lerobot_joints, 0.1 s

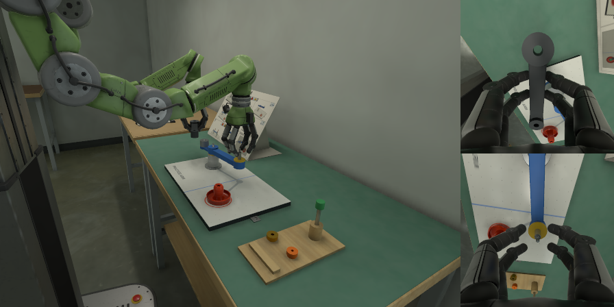R joints -19 14 38 58 125 142 124, 550 -35 140, 0 0 -100, 94 34 0, 34, tips 19 -25 147, 18 25 147, -18 25 147, -18 -26 146. L joints 5 -18 58 78 108 162 -89, 451 230 149, 0 0 -100, 98 -20 0, 19, tips 18 17 146, 18 -18 146, -18 -18 146, -18 18 146. Torso joints 823. Base. Camera 254 -807 461, 30 88 -38, 95 -32 2
{"right_j1.pos": -19.1, "right_j2.pos": 13.8, "right_j3.pos": 38.3, "right_j4.pos": 58.2, "right_j5.pos": 124.7, "right_j6.pos": 142.1, "right_j7.pos": 123.8, "right_grip.pos": 27, "right_thumb_x.pos": 18.9, "right_thumb_y.pos": -25.1, "right_thumb_z.pos": 146.9, "right_index_x.pos": 18.4, "right_index_y.pos": 25.1, "right_index_z.pos": 147.0, "right_middle_x.pos": -18.4, "right_middle_y.pos": 25.4, "right_middle_z.pos": 146.8, "right_ring_x.pos": -18.4, "right_ring_y.pos": -25.9, "right_ring_z.pos": 146.1, "left_j1.pos": 5.1, "left_j2.pos": -18.2, "left_j3.pos": 57.7, "left_j4.pos": 78.1, "left_j5.pos": 108.1, "left_j6.pos": 161.7, "left_j7.pos": -88.9, "left_grip.pos": 15, "left_thumb_x.pos": 18.4, "left_thumb_y.pos": 17.4, "left_thumb_z.pos": 145.7, "left_index_x.pos": 18.4, "left_index_y.pos": -18.0, "left_index_z.pos": 145.9, "left_middle_x.pos": -18.4, "left_middle_y.pos": -17.8, "left_middle_z.pos": 145.8, "left_ring_x.pos": -18.4, "left_ring_y.pos": 17.6, "left_ring_z.pos": 145.7, "t1.pos": 822.5, "forward.pos": 0.0, "left.pos": 0.0, "turn_left.pos": 0.0}

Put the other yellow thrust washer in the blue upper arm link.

{"right_j1.pos": -18.5, "right_j2.pos": 14.9, "right_j3.pos": 39.1, "right_j4.pos": 59.2, "right_j5.pos": 119.6, "right_j6.pos": 148.5, "right_j7.pos": 118.7, "right_grip.pos": 28, "right_thumb_x.pos": 18.9, "right_thumb_y.pos": -25.1, "right_thumb_z.pos": 146.9, "right_index_x.pos": 18.4, "right_index_y.pos": 25.0, "right_index_z.pos": 147.0, "right_middle_x.pos": -18.4, "right_middle_y.pos": 25.3, "right_middle_z.pos": 146.9, "right_ring_x.pos": -18.4, "right_ring_y.pos": -25.2, "right_ring_z.pos": 146.0, "left_j1.pos": 4.0, "left_j2.pos": -19.4, "left_j3.pos": 60.7, "left_j4.pos": 75.7, "left_j5.pos": 109.6, "left_j6.pos": 160.1, "left_j7.pos": -87.3, "left_grip.pos": 3, "left_thumb_x.pos": 18.4, "left_thumb_y.pos": -8.4, "left_thumb_z.pos": 132.4, "left_index_x.pos": 18.4, "left_index_y.pos": 17.6, "left_index_z.pos": 125.3, "left_middle_x.pos": -18.4, "left_middle_y.pos": 17.7, "left_middle_z.pos": 125.4, "left_ring_x.pos": -18.4, "left_ring_y.pos": -18.3, "left_ring_z.pos": 125.3, "t1.pos": 826.8, "forward.pos": -0.1, "left.pos": 0.1, "turn_left.pos": 0.0}
